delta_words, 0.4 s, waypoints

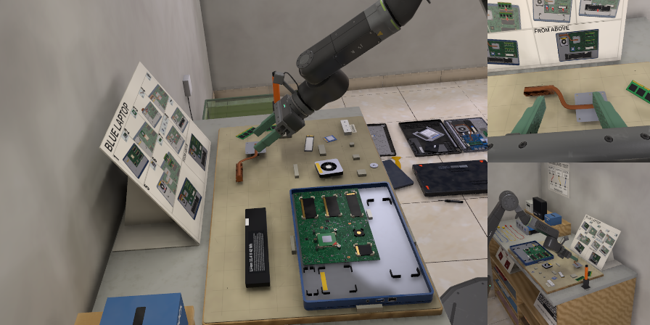R -23 639 1066, -78 62 -1, 0 1 100, 68. Base. Camera 724, -5 55 83, 100 10 0

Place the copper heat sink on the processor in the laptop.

R left 16 down 14 away 40 tipaway 1 cw 1 tipleft 1 B500500500
